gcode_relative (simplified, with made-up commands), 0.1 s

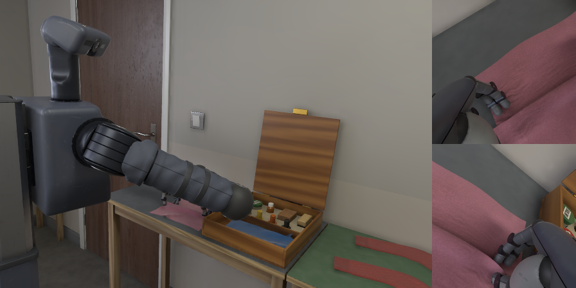R 541 -66 15, -3 3 -100, 99 15 -3, 12, tips 15 35 124, 23 59 125, 6 65 124, -10 41 65, -21 40 58. L 498 121 22, -18 -25 -95, -96 -15 22, 50, tips 15 -13 124, 24 -80 126, 6 -77 125, -10 -40 66, -21 -39 60. Base. Camera -266 -884 564, 69 69 -22, 71 -70 6

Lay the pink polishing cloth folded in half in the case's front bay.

T1 G91 G1 X0.0 Y0.0 Z0.0 A0.0 B0.0 C0.0 S12.7
T2 G91 G1 X3.0 Y0.9 Z-0.2 A0.0 B0.0 C0.0 S54.2
